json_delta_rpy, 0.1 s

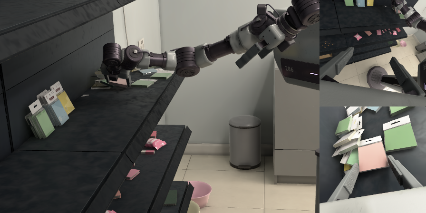R 405 -744 33, -43 -62 -66, -69 69 -20, 78. L 430 81 253, 16 -74 -65, -97 -25 5, 104. Camera 1451 1157 568, -52 -80 -29, -83 56 -6

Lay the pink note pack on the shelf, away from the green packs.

{"right": {"position": {"x": 3.4, "y": 2.4, "z": 1.4}, "grip": 0.66}}
